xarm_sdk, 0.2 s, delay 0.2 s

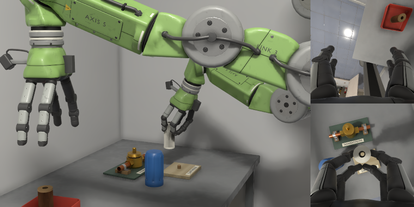R 471 -432 1007, 37 -22 -91, -51 -86 0, 30, tips 18 -22 147, 18 23 146, -18 7 142, -18 -8 142. L 618 180 1144, 0 0 -100, 0 -100 0, 126, tips 18 74 147, 18 -74 147, -18 -74 147, -18 74 147. Base. Camera 297 887 1318, 17 -97 -17, -98 -17 0
right.set_servo_cartesian([471.2, -431.6, 1006.5, 179.9, -25.1, -30.3])
right.set_gripper_position(200)
right.move_thumb(18.4, -22.5, 146.5)
right.move_index(18.4, 23.2, 146.4)
right.move_middle(-18.4, 7.3, 141.8)
right.move_ring(-18.4, -7.6, 141.8)
left.set_servo_cartesian([617.7, 180.3, 1144.3, -180.0, 0.1, 0.0])
left.set_gripper_position(850)
left.move_thumb(18.4, 74.0, 146.6)
left.move_index(18.4, -74.1, 146.5)
left.move_middle(-18.4, -74.1, 146.5)
left.move_ring(-18.4, 74.1, 146.5)
base.move(0.0, 0.0, 0.0)

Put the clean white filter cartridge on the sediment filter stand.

right.set_servo_cartesian([567.9, -437.2, 1009.6, 180.3, -24.8, -25.6])
right.set_gripper_position(98)
right.move_thumb(18.4, -8.6, 142.3)
right.move_index(18.4, 3.3, 140.3)
right.move_middle(-18.4, 5.1, 140.9)
right.move_ring(-18.4, -5.7, 140.9)
left.set_servo_cartesian([619.0, 179.7, 1143.8, -180.0, 0.1, 0.0])
base.move(0.1, 0.0, 0.0)
